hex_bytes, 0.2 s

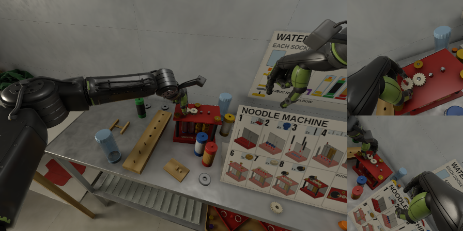R 264 226 311, 1 100 0, -16 0 99, 25, tips 15 19 124, 15 75 126, 6 43 74, -10 40 66, -21 39 60. L 51 413 476, 26 96 -3, -11 0 -99, 14, tips 14 -27 124, 16 -67 125, 6 -45 62, -10 -43 56, -22 -42 50. Base. Head 1 43. Camera 1401, 0 69 73, 100 0 0

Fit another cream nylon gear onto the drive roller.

7FA7F67F48028067F2BA27F87F08008008008008008008008008008008008008008018057FD800800800FFF7FD84F8157EE7B7815800800800800800800800800800800800800800800
